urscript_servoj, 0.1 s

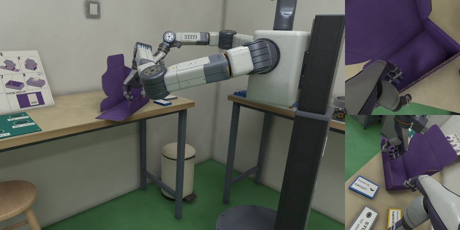R joints 98 12 -101 50 125 -62 -45, 679 4 948, -1 -4 -100, 24 97 -4, 96, tips 15 -12 123, 21 105 124, 4 107 126, -12 107 122, -28 104 102. L joints 69 37 -59 86 57 -98 62, 614 215 881, -33 -15 -93, -86 -36 36, 39, tips 15 -24 124, 20 -82 126, 4 -75 126, -13 -70 121, -27 -72 109. Torso joints 612. Camera -229 1095 1186, 56 -77 -31, -80 -59 3
servoj([1.7102, 0.2028, -1.7590, 0.8785, 2.1895, -1.0777, -0.7775]) # right
rq_move(0) # right
set_thumb([0.015, -0.012, 0.123]) # right
set_index([0.021, 0.105, 0.124]) # right
set_middle([0.004, 0.107, 0.126]) # right
set_ring([-0.012, 0.107, 0.122]) # right
set_little([-0.028, 0.104, 0.102]) # right
servoj([1.1984, 0.6378, -1.0264, 1.5017, 0.9887, -1.7127, 1.0811]) # left
rq_move(151) # left
set_thumb([0.015, -0.024, 0.124]) # left
set_index([0.020, -0.082, 0.126]) # left
set_middle([0.004, -0.075, 0.126]) # left
set_ring([-0.013, -0.070, 0.121]) # left
set_little([-0.027, -0.072, 0.109]) # left
set_torso([0.612])

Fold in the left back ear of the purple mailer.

servoj([1.7080, 0.1822, -1.7618, 0.8749, 2.1806, -1.0660, -0.7521]) # right
servoj([1.2174, 0.7174, -0.9721, 1.5415, 1.0248, -1.6899, 0.9876]) # left
rq_move(171) # left
set_thumb([0.016, -0.024, 0.123]) # left
set_index([0.021, -0.071, 0.125]) # left
set_middle([0.004, -0.071, 0.125]) # left
set_ring([-0.013, -0.070, 0.122]) # left
